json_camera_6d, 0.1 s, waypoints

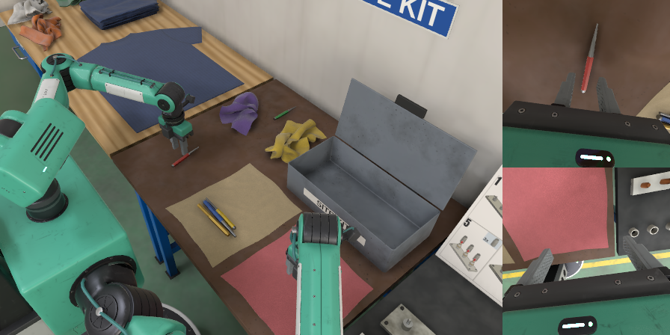R 130 266 935, 2 70 71, 62 55 -55, 110. L -238 -65 1410, 2 70 72, 76 45 -46, 34. Base. Camera 1012, -2 -70 -71
{"right": {"position": [0.130, 0.266, 0.935], "rotation": [0.781, -0.455, 0.427, 0.624, 0.551, -0.554], "gripper": 0.110}, "left": {"position": [-0.238, -0.065, 1.410], "rotation": [0.645, -0.558, 0.521, 0.764, 0.452, -0.461], "gripper": 0.034}, "base": [0.000, 0.000, 0.000]}

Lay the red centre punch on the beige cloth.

{"right": {"position": [0.130, 0.266, 0.935], "rotation": [0.781, -0.456, 0.426, 0.624, 0.550, -0.555], "gripper": 0.110}, "left": {"position": [-0.238, -0.055, 1.421], "rotation": [0.649, -0.557, 0.518, 0.760, 0.455, -0.464], "gripper": 0.034}, "base": [0.000, 0.000, 0.000]}
